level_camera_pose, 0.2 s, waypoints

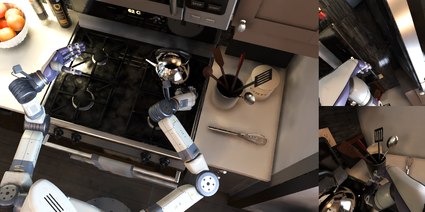R 123 1231 578, 3 69 72, 100 0 -4, 21, tips 15 28 124, 24 63 125, 6 64 125, -10 43 56, -22 42 51. L -275 955 570, 100 -8 5, 4 -9 -100, 96, tips 15 12 123, 21 -106 124, 4 -106 125, -13 -107 122, -28 -104 102. Base. Camera 1414, 1 93 38, 100 -1 0
R531808395503569572600500496021t500500500i500500500m500500500r500500500l500500500 L431739392600492505504491400096t500500500i500500500m500500500r500500500l500500500 B500500500

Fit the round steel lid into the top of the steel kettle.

R520804402504569572600500495005t501512497i499494498m500494498l501499501 L431739393
